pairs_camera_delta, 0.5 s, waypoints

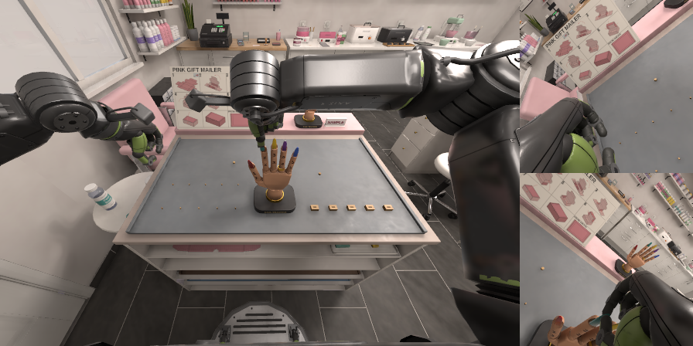R 7 -82 451, 10 60 79, 8 -80 60, 0, tips 18 38 106, 19 52 109, 7 46 63, -10 43 56, -22 42 51. L -278 -41 467, 0 69 72, 1 72 -69, 7, tips 18 -31 106, 18 -63 108, 6 -43 74, -10 -40 66, -22 -39 60. Base. Head -1 46. Camera 543, 0 -70 -72

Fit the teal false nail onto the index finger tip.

R: position x=+3 y=+0 z=+1 rotation rx=+0.0 ry=+0.0 rz=+0.1 grip=+1 thumb thumb_x=+2 thumb_y=+17 thumb_z=-11 index index_x=+4 index_y=-18 index_z=-15 middle middle_x=+0 middle_y=+0 middle_z=+0 ring ring_x=+0 ring_y=+0 ring_z=+0 little little_x=+1 little_y=+0 little_z=+1 | L: position x=+2 y=-1 z=+1 thumb thumb_x=+0 thumb_y=+0 thumb_z=-1 index index_x=+1 index_y=-1 index_z=+0 middle middle_x=+0 middle_y=-1 middle_z=-1 ring ring_x=+0 ring_y=+0 ring_z=-1 little little_x=+0 little_y=+0 little_z=+0 | base forward=+0 left=+0 turn_left=+0.0 | head pan=-0.2 tilt=+0.0
